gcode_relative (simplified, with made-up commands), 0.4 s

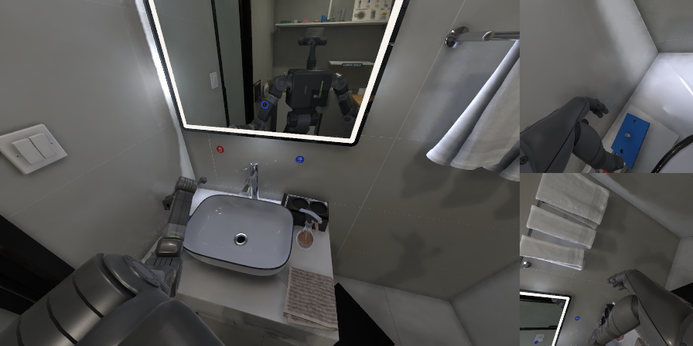R 384 -362 1127, 41 91 9, 85 -35 -39, 96, tips 15 -12 123, 21 106 124, 4 106 125, -13 107 122, -28 104 102. L 293 684 808, -15 1 -99, 4 -100 -2, 81, tips 15 1 124, 23 -95 125, 6 -95 125, -10 -40 66, -21 -39 60. Base. Head 35 36. Camera 68 51 1440, 65 47 -60, 58 -82 -1

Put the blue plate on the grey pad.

T1 G91 G1 X1.1 Y0.1 Z-0.4
T2 G91 G1 X12.8 Y14.5 Z-51.7 A0.9 B-3.1 C24.5 S80.7
